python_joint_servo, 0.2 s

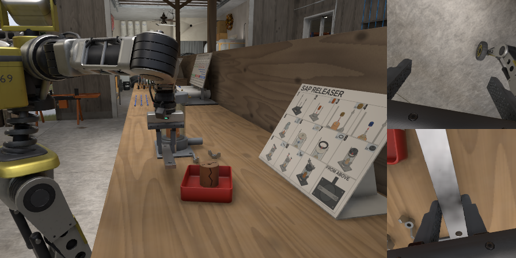R joints 95 82 -113 132 -102 76 -3, 300 -306 71, 0 0 -100, -83 56 0, 30. L joints 63 132 -61 111 109 -92 -16, 160 553 252, 0 0 -100, 0 -100 0, 110. Torso joints 451. Base. Camera -244 -986 342, 68 70 -23, 71 -70 -1
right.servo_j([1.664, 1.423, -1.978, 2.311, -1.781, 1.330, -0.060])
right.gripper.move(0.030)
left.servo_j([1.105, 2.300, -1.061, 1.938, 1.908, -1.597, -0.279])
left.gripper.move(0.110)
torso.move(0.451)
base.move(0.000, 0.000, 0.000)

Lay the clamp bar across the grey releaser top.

right.servo_j([1.763, 1.454, -1.864, 2.345, -1.629, 1.486, -0.082])
right.gripper.move(0.019)
